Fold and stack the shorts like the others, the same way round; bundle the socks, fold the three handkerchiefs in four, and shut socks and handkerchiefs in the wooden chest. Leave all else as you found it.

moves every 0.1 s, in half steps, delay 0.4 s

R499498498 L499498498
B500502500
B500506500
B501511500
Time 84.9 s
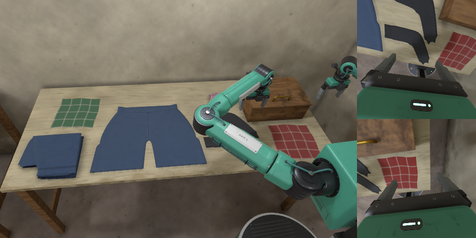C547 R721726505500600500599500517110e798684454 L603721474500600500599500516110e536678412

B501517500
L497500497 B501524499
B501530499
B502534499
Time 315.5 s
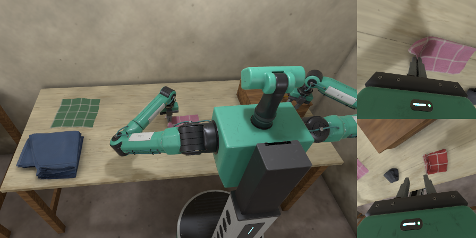C547 R661732484483599503597517482039e745689428 L497780504503600501598497517003e443741429

L529472502496500519500e514472559
L531478503496500519500e518474559
L534482504495502521500e529476564
L536486504495502526500e535476568
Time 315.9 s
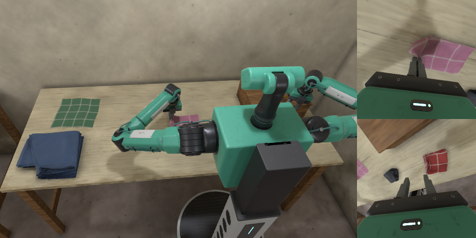C547 R661732484483599503597517482039e745690428 L501774505493600499598507517003e445738439

L540488504495500527500e536454578
L543488505495500527500e537430586
L541488506495500527500e541420585
L538492505495500526500e550424579
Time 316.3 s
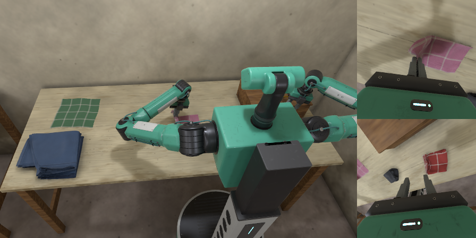C547 R661732484483599503597517483039e745690428 L507770506480598496596521517003e449734449

L536498504497500525500e555434571
L536504504496500523500e560448563
L536510504495500521500e568464555
L534518504495500521500e571468550
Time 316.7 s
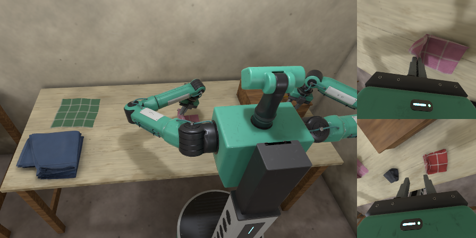C547 R661732484483599503597517482039e745689428 L516768507460591493590541516003e457721467

L531522503496500523500e573476545
L530524501498500522500e578484541
L529522502498502522500e578486536
L526520501497502520500e574484532
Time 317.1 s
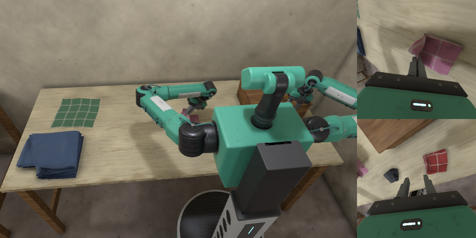C547 R661732484483599503597517482039e745690428 L524769509444582490581557514003e470709481

L522518500496500519500e572490526
L520516501498500518500e565492520
L520514501498500516500e564498516
L517514500497500514500e559496514
